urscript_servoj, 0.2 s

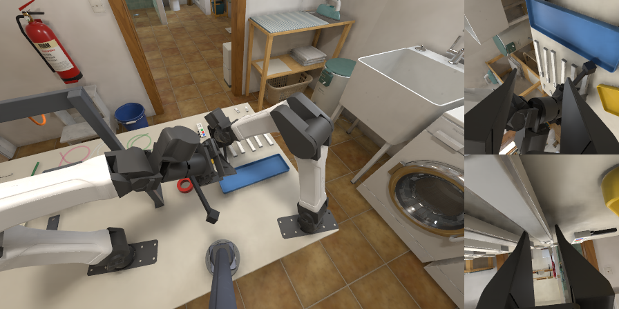R joints 37 22 112 4 108 19, 454 -48 13, 69 14 -71, -20 98 0, 29. L joints 67 -21 125 23 97 65, 183 -43 189, 42 -69 -59, 16 70 -70, 52. Camera -86 -13 638, 60 -10 -79, -17 -99 0
servoj([0.6535, 0.3883, 1.9607, 0.0625, 1.8842, 0.3328]) # right
rq_move(157) # right
servoj([1.1746, -0.3744, 2.1807, 0.4036, 1.6904, 1.1344]) # left
rq_move(79) # left

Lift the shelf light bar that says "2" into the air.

servoj([0.6535, 0.3879, 1.9628, 0.0594, 1.8854, 0.3321]) # right
rq_move(231) # right
